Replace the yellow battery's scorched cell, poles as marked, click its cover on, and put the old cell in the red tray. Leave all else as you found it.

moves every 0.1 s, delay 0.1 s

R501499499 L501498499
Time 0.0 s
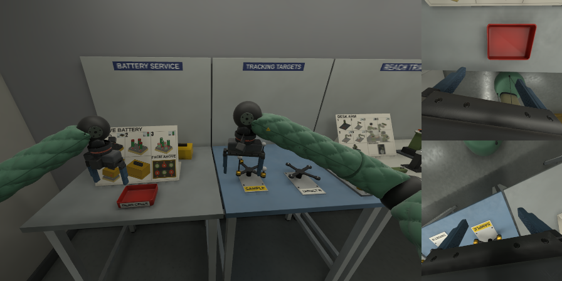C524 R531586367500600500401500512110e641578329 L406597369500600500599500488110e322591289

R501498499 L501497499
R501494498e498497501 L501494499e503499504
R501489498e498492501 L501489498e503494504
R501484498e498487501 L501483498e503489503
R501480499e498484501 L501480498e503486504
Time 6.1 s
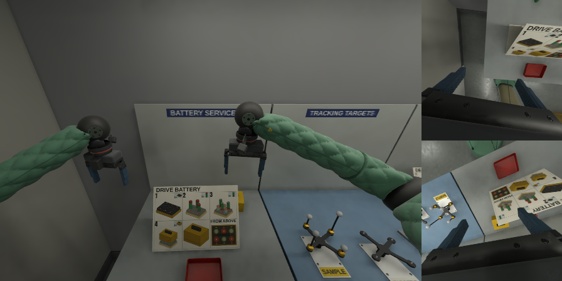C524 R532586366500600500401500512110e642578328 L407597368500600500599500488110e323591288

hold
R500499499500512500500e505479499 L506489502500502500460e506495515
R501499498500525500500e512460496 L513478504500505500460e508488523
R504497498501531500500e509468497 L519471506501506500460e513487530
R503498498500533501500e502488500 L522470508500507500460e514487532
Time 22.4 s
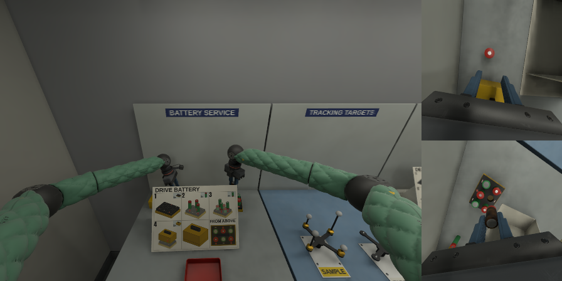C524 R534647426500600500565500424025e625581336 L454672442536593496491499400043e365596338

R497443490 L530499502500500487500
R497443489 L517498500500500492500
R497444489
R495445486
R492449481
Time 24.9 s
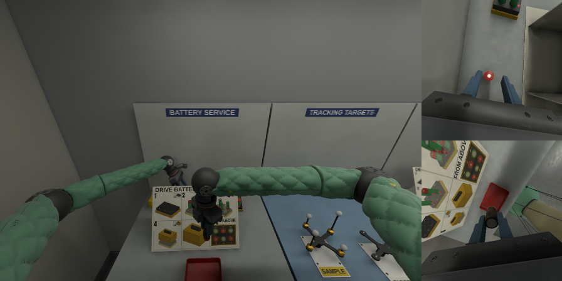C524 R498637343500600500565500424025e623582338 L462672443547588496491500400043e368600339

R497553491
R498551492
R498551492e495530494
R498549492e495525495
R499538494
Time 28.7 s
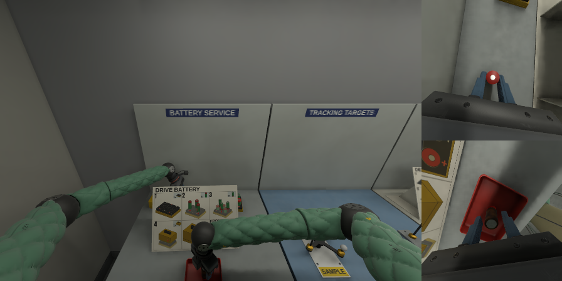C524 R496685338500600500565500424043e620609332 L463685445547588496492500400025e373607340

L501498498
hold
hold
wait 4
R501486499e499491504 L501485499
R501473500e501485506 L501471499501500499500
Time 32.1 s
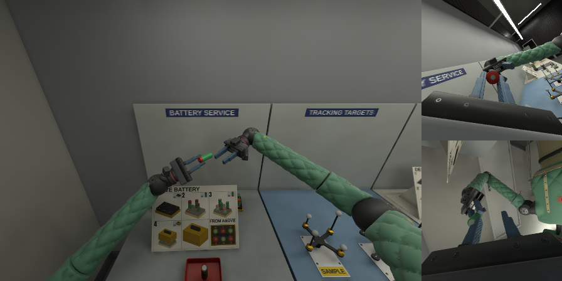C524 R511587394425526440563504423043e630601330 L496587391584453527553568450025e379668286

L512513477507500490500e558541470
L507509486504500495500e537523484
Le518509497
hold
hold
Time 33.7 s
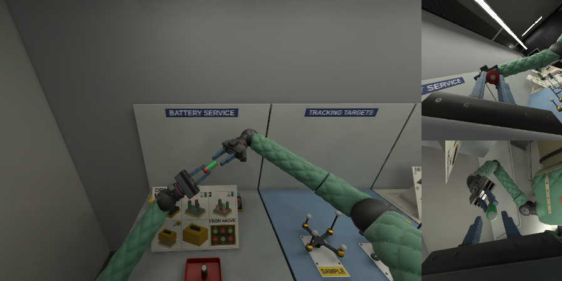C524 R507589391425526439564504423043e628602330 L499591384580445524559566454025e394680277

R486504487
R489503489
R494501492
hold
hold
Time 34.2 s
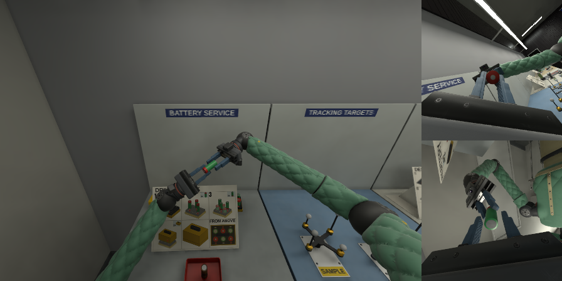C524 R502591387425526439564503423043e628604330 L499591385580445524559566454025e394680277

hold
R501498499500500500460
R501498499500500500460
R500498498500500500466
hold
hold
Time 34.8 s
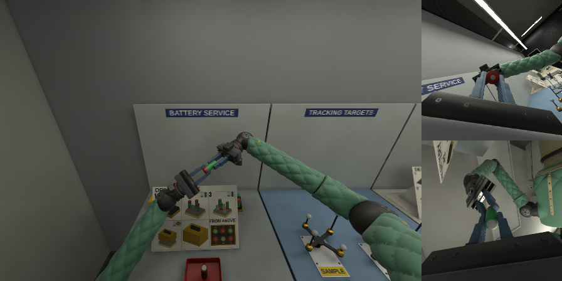C524 R502590387425526439564503423025e628604330 L499591384580445523559566454025e394680277

R501499498
hold
hold
L500498499500500499515
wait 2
L501499499500500500500
hold
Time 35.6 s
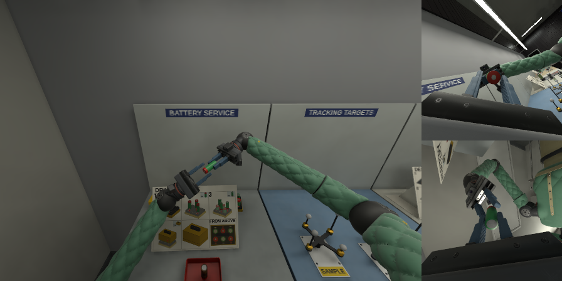C524 R502591387425526439564503423025e628604330 L499591385580444523560566454040e394680277

hold
R504495502501499500500 L495499495
R512489508502498500500 L487501490e491498493
R515477510505496500500 L479497494498499504500e475490498
R512463508510492499500 L475487507494498510500e457473516
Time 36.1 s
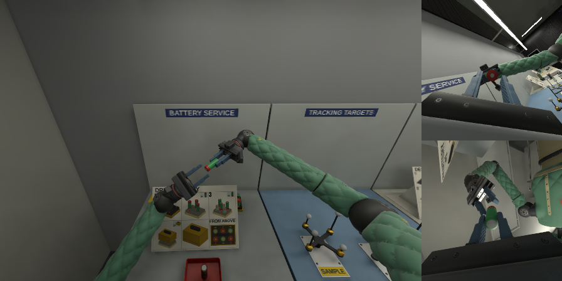C524 R505588389426527438565505424025e627602330 L495592382580445524559566454040e392680274

R510457508514488499500 L473484521491498515500e449461529
R511460512516487498500 L470488528490498516500e450457530
R516471519515488498500 L469497531490497516500e448452527
R523480526515488499500 L468500531490497516500e443442526
R529491532516488499500e483459515 L467502532490497517500e444435524
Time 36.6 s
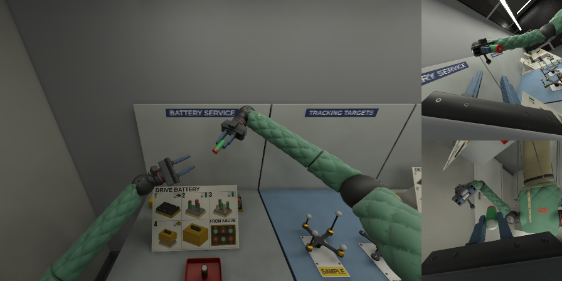C524 R513570397441545433580520443025e622585338 L480588396590472534543571445040e366660284

R532499535516487498500e487446513 L468503531490497517500e453436522
R532505534516488498500e486444511 L468502530490497516500e462439521
R529512531516488498500e484454509 L466502530490497516500e481466514
R523521525516488498500e484465507 L465503530490497517500e480452519
R519530520517487498500e485472506 L466504531489497517500e481447522
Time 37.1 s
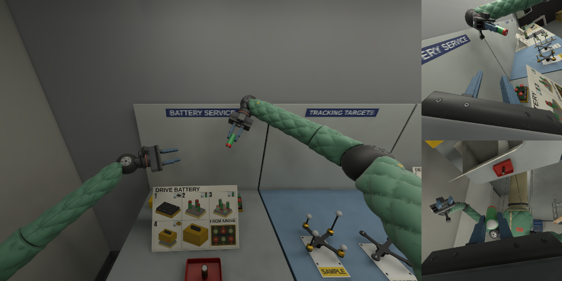C524 R528574416459567438591531473025e618557343 L461591414591509541523569432040e339624294

R514538514517488498500e489480504 L464502531490497517500e488454522
R510544509516488498500e492494503 L468506529490497516500e500471524
R508549505516488498500e493508504 L469507527490497516500
R506552503516488499500 L471513524490497517500
R505552503516488499500 L475518520490497517500
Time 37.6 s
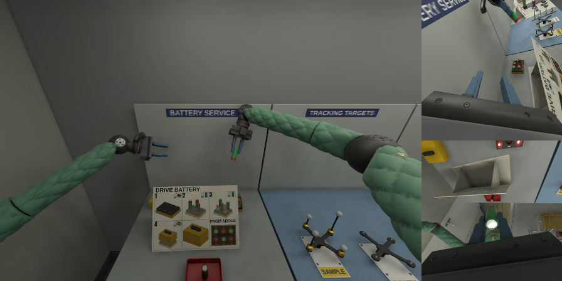C524 R533600422474584452595531504025e620555341 L443596430581543540508560420040e335604302

R504551503516488499500 L479524516490497517500
R503551503516487498500 L482529513490497517500
R503550503516487498500 L485535509490497517500
R503550503516488499500 L488540505490497516500
R504550503515489499500e499529499 L491544503490497516500
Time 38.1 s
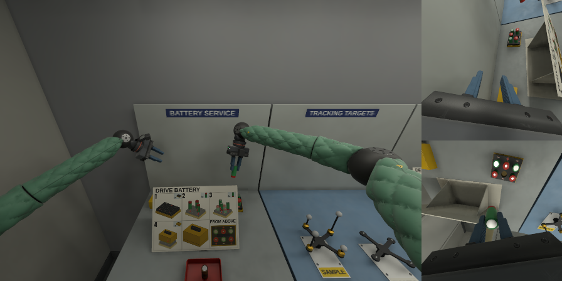C524 R535627424485595473591524533025e624564339 L433614437562571533497545411040e338600309

R504550503516488499500 L493547501490497517500
R503551504516487499500 L494547500490497517500
R503550504516488498500 L493547501490497517500
R503549504516488498500 L493547500490497516500
R502543503514489499500 L492546500490497516500e523507524
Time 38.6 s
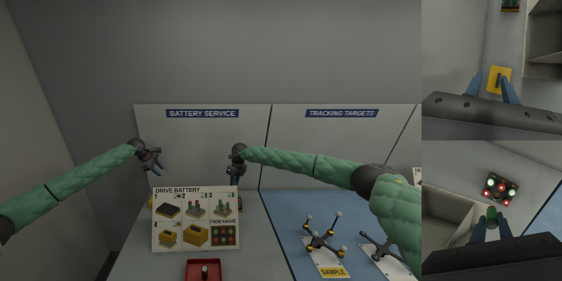C524 R536653427491600496583510556025e627574337 L429637438539589522491527404040e343602316

R502535502511491499500 L493546500490497517500e525506526
R501521501508494500500 L493544500490497517500
R501508500 L493544500490497516500
L493539500492498515500
L494531499493498512500
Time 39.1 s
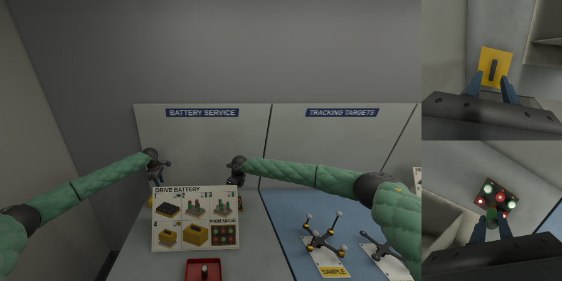C524 R536665428492599510575500566025e629581335 L425662439510599505491506401040e353604325

R501498498 L497520499495498508500
L499508499498499504500
hold
L500497498
hold
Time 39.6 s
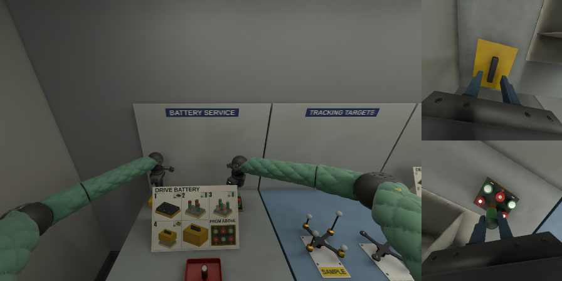C524 R536665428492599509575500566025e629581335 L423669439500600500493500400040e358606329

hold
R501509500500501499500 L502506499
R501519501e484511507 L502513499
R500524501 L501518499
R500520500 L501518499
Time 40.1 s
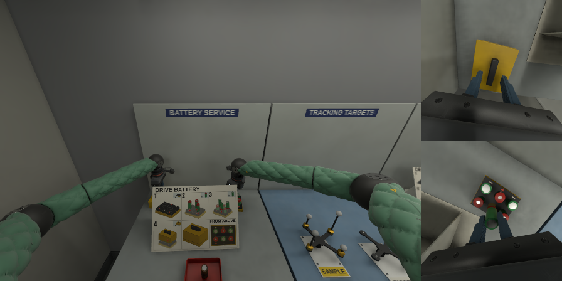C524 R536671429493599509576499565025e627582336 L424673439501600500493500400040e359607329

R501516498 L501516498
R501510498 L501513498501500501500
R501506498 L501506498
R501503498500500500500
R501500499498500498500
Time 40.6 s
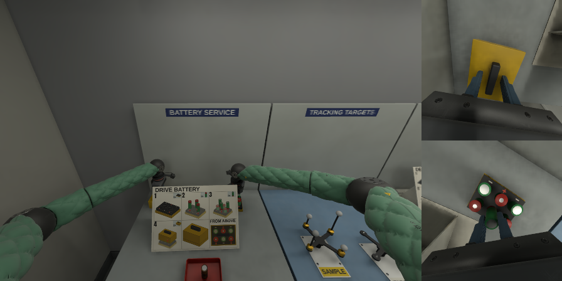C524 R536678428493599509576499565025e626586335 L424680439500600500493500400040e360610328

R500500500495500496500
R499500501494500495500
R498502501494500495500
hold
hold
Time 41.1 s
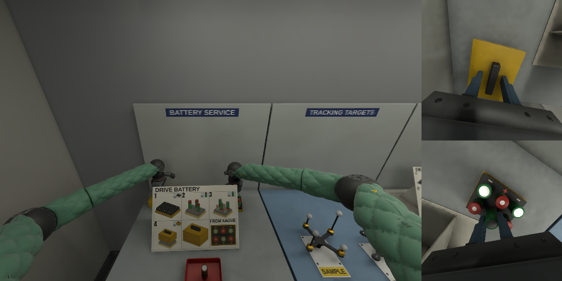C524 R535680429500600500576500565025e619586339 L424681439500600500493500400040e360610328

hold
R502498499500500499500
R501498499500500499500
hold
L500498499
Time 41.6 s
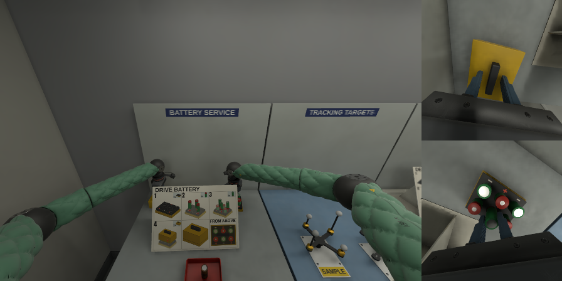C524 R535680429501600500576500565025e618586339 L424680439500600500493500400040e360610328

hold
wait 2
R501503499 L501498499500500500460
R501508499
R501510499
R501507499 L500498499
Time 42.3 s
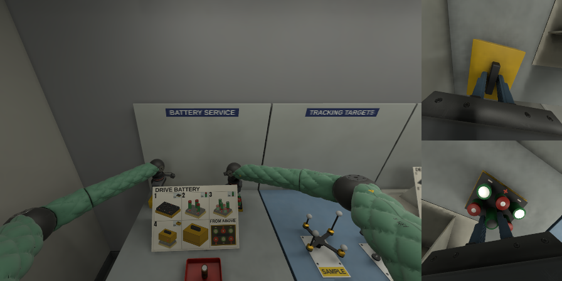C524 R535682429501600500576499565025e617587339 L424680439500600500493500400015e360610328

R501505499
R501503499
hold
hold
Le509499508
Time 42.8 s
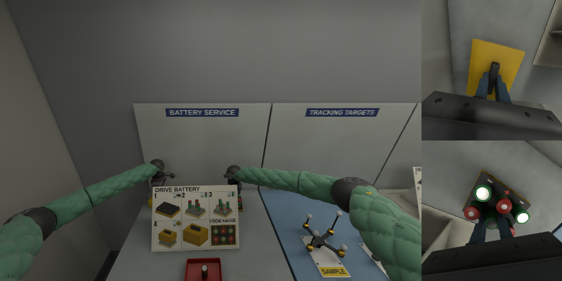C524 R536685429501600500576500565025e617588339 L424680439500600500492500400015e360610328

Le507490511
L501498499e506483513
Le506480514
Le506480514
Le506480513
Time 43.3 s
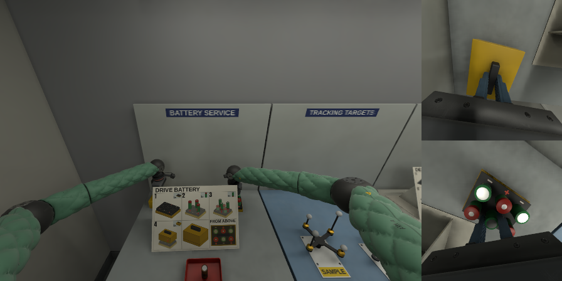C524 R536685429501600500576499565025e617589339 L424681439500600500493500400015e359603331

Le508481514
Le509479515
Le509480514
Le511482515
Le512482515
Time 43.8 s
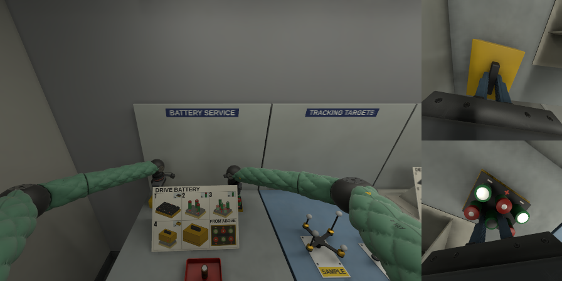C524 R536685429501600500576499565025e617589339 L424680439500600500493500400015e358587335

Le512481514
hold
Le511498509
hold
hold
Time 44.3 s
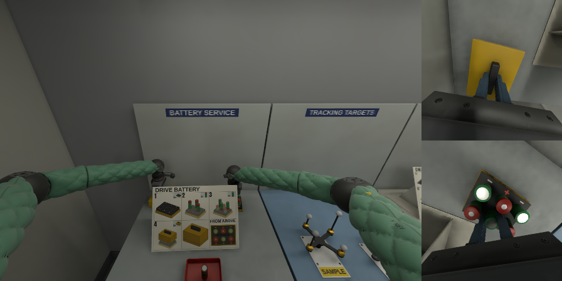C524 R536685429501600500576500565025e617589339 L424681439500600500493500400015e358581337

hold
R500499499500500500515 L503486498
L509475498
L525470499
R501496498 L542474497e523496518
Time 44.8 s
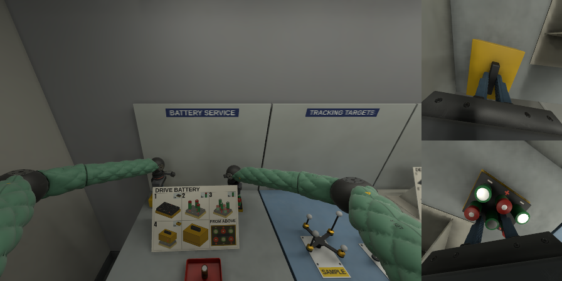C524 R536686429501600499576500565040e617589339 L426675439500600501493501400015e359578338

R502486498 L552478497e531496524
R504475498 L556480497
R515470497 L555483496
R527471493 L555483496
R541481490 L555485496e540501524
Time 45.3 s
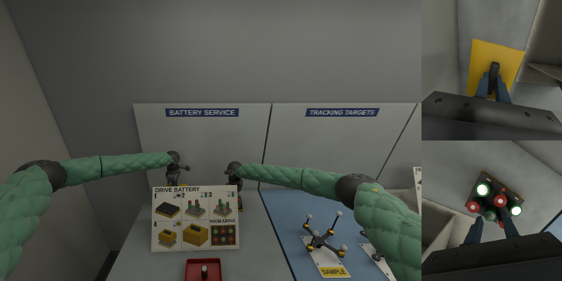C524 R538677428501600500576499565040e620584338 L450666437500600500493500400015e368575345

R550492489 L556486496e541500523
R556498488 L558488497e546503524
R555499488 L556491496e546506522
R555499488 L557492496e548506521
R549499488 L555494497e550507520
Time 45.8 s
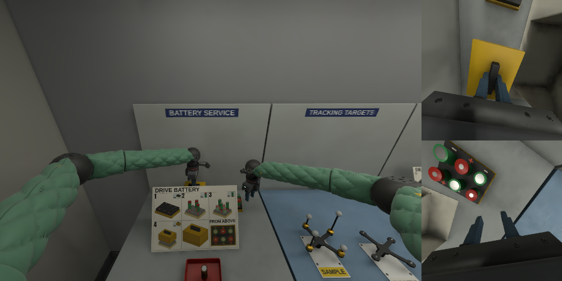C524 R566673423501600500576499565040e642580325 L482660436500600500493500400015e389574357

R540498491 L556495497e551506518
R529498493500500500500 L556496496
R515499495 L557498496
L556500497
L553500497e557509511
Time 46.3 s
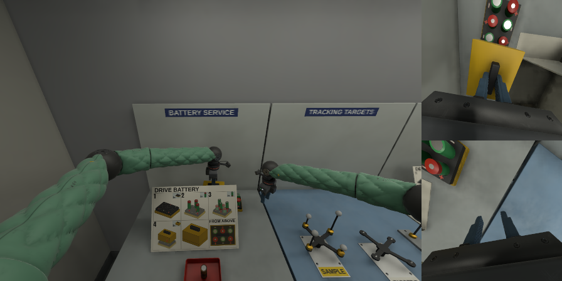C524 R581673420500600500576500565040e650579319 L512658435500600500493500400015e412576364

L550501497e556506509
L542499497
L530499497
L515497498
L503498498
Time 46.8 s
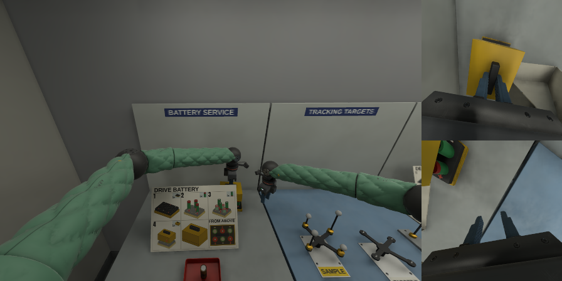C524 R581673419500600500576500565040e649579319 L534659434499600500492500400015e428577367

hold
R499498499
hold
hold
R499498499
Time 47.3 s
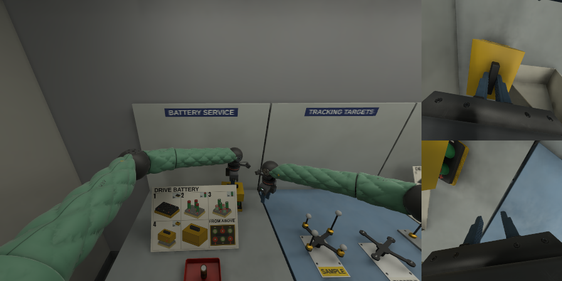C524 R581673419501600500576500565040e650579319 L535659434500600500493500400015e429577367

L498499499
hold
R498498499 L498498499
hold
hold
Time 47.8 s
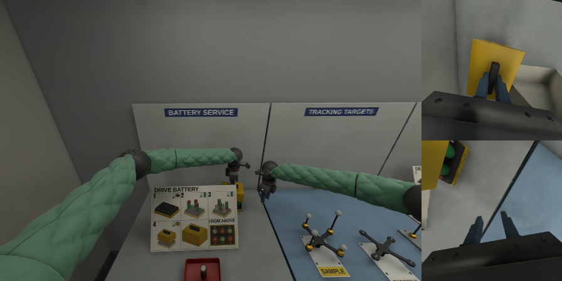C524 R581673419501600500576500565040e650579319 L534660434500600500493500400015e428577367

L497507497501501499500
L496517496503501498500
L495522496503500497500
L496519496503500497500
L496516498e507515498
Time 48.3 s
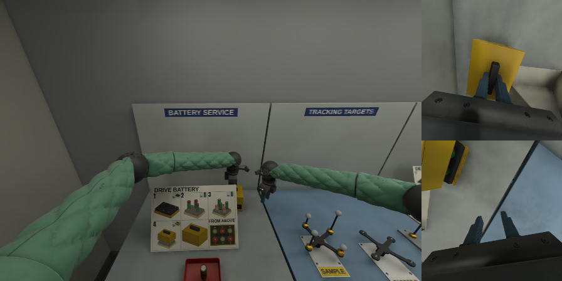C524 R581673420501600500576500565040e649579319 L533666433502600503492503400015e426581366

L498511499e512512499
L502505501500500499500e515508500
L503502501
L502500501499500501500
L500501500499500502500
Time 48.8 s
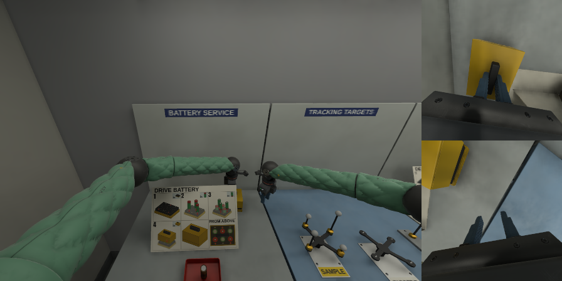C524 R581673419501600500576500565040e650579319 L534673433504600504492504400015e427584366

L500502500498500503500
L499502499498500503500
hold
L498499499499500501500
hold
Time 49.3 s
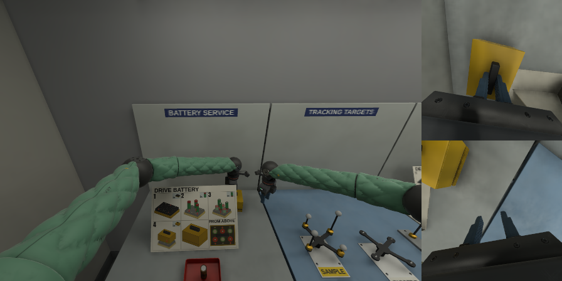C524 R581673419501600500576500565040e649579319 L534674434500600501492501400015e430585366

hold
L498502499
L498506499
L499509499
L499508499
